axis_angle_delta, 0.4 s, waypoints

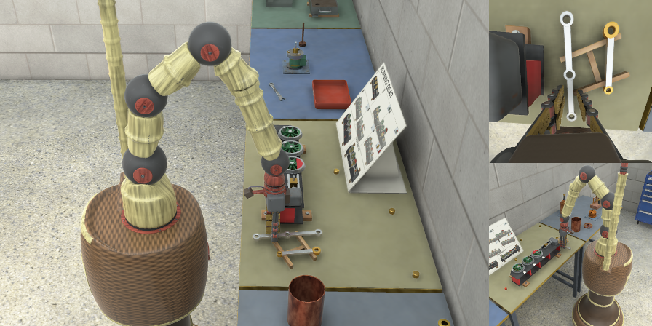R 411 -33 36, 0 0 -100, -5 -100 0, 28. Base. Camera 135 -1421 1345, 11 80 -59, 99 -14 -1

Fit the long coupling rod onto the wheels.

position: 0.1 -0.1 0.1; rotation: 0.08 -0.20 0.98 0.3; gripper: 0.0
base: 0.0 0.0 0.0
